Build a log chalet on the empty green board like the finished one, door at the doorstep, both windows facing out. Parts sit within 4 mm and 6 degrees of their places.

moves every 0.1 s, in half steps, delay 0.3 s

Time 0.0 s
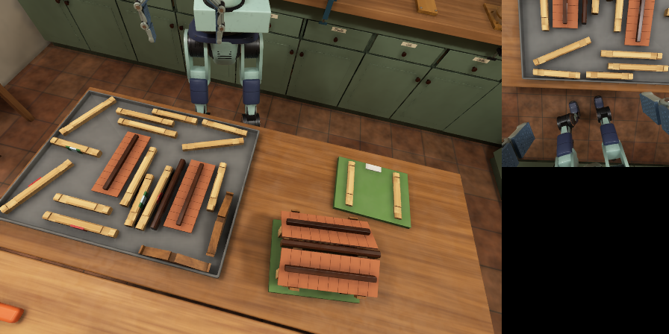C560 R470594389500600500400500493138e488498471

hold
B503502496
B510508486
B520516472
B529523459
B536527450
B539529445
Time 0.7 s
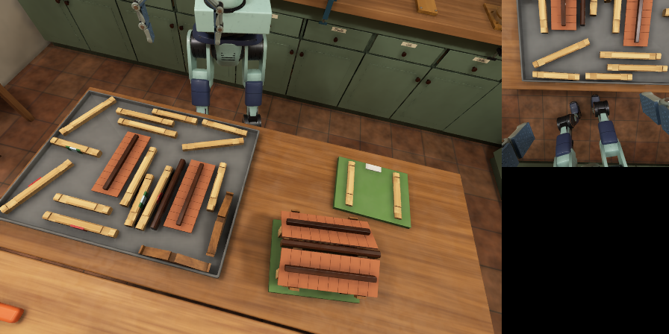C560 R469593387500600500400500496138e489498469

B540529445
B538528448
B532525455
B524519465
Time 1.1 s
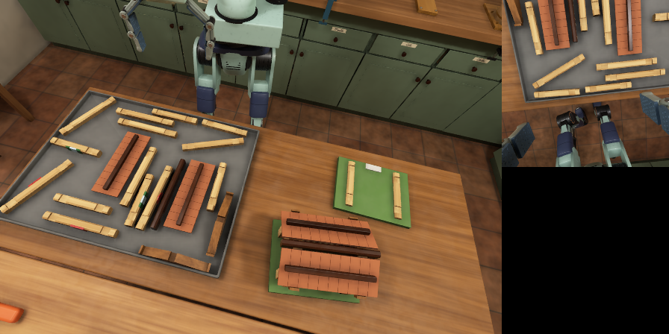C560 R465594375500600500401500511138e496498455

B514511479
hold
hold
hold
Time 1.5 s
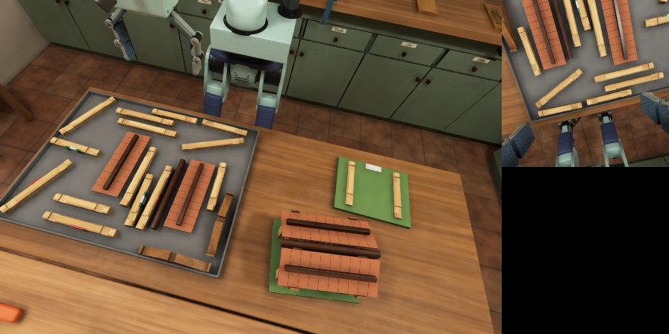C560 R461594366500600500403500523138e502498440

hold
hold
hold
R489512489500500500460
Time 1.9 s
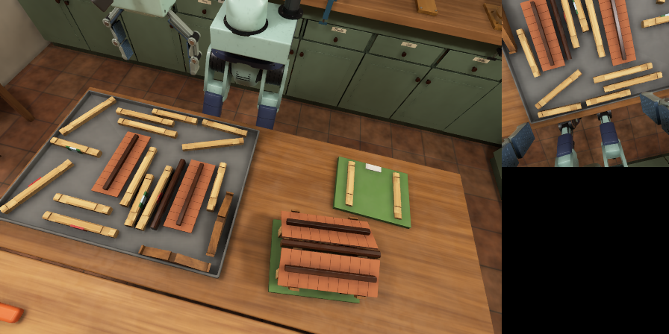C560 R460593367500600500403500524138e502498439

R476528473500500500460
R463544459500500500460
R454556449500500500460
R445570439500500500460
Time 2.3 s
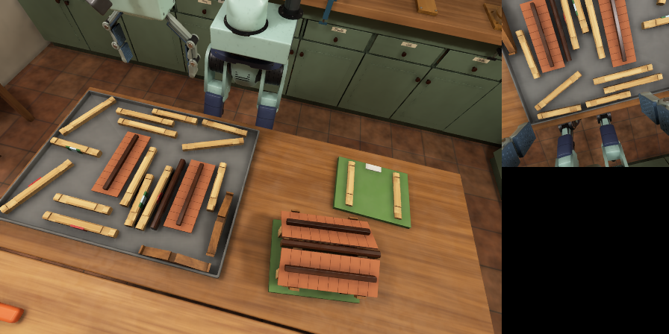C560 R459595365500600500403500524132e502498438

R439580432500500500460
R440594435497500501460
R448602442497500501460
R461606457497500501471
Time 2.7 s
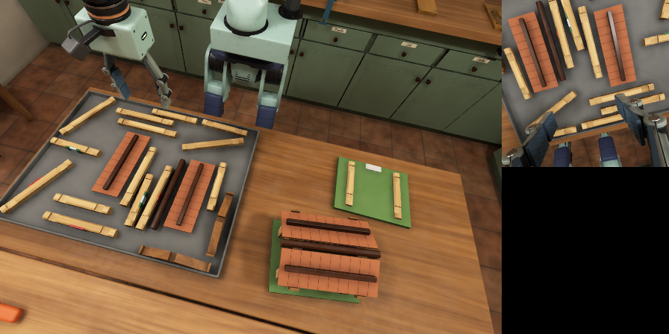C560 R448608353501600501403500524077e497504421

R472606467
R481594482
R491584490
R496568494
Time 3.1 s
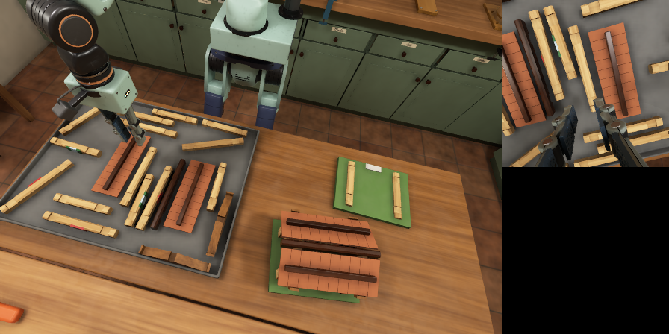C560 R438631342501600501403501524027e488518403

R499554497
R501536498
R500522500
hold
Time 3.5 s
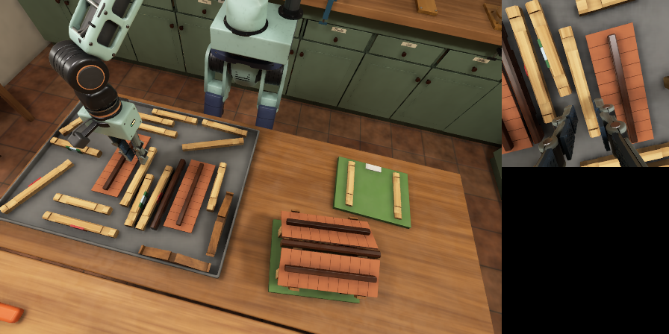C560 R435647340500600501403500524027e483527395

R500502500
hold
hold
R500510500
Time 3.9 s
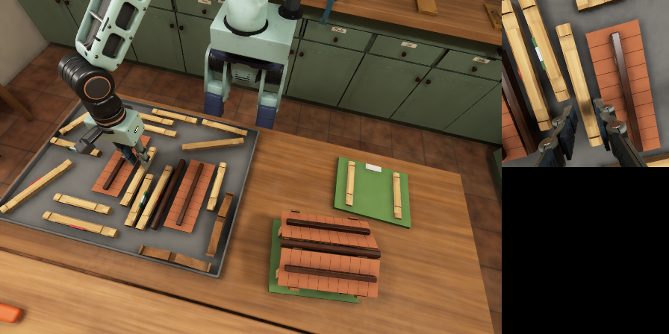C560 R435652340500600500403500524027e482530393

R500522500
R500526500
R500524500
R500522500
R500522500
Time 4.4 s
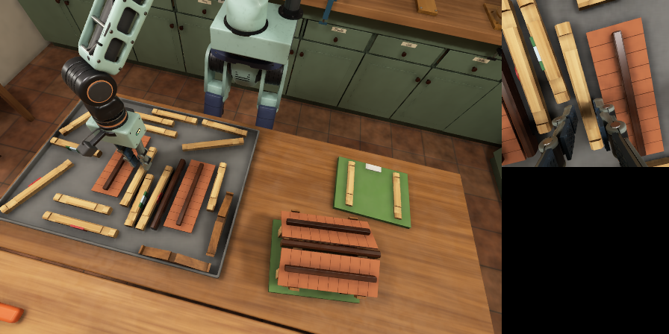C560 R435655340500600500403500524027e482531393

R500516500
hold
hold
hold
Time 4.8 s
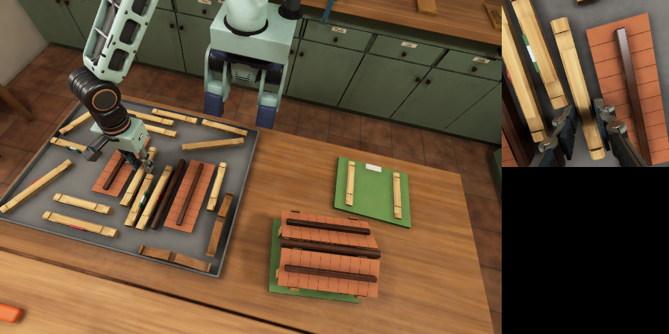C560 R435659340500600500403500524027e481533391

R501500498500500500473
hold
R500500500
hold
hold
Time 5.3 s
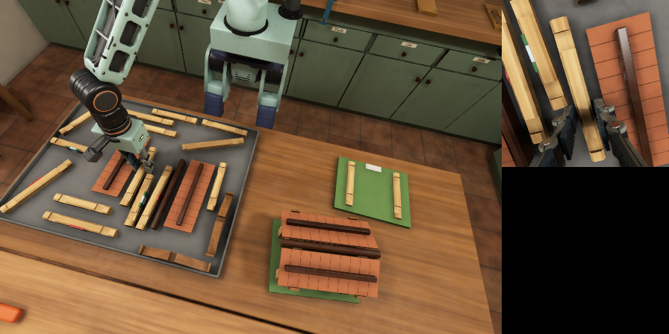C560 R435660340500600500403500524026e481534391

hold
R500488500
R500468500
R502444501e520472515
